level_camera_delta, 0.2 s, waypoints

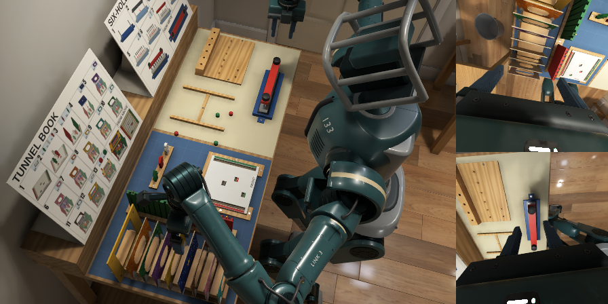R 218 1049 1136, -1 100 -1, 99 0 -10, 45. L -54 984 426, 1 100 0, 26 0 97, 110. Base. Camera 2067, 3 84 54, 100 -4 0

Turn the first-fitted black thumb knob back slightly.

done
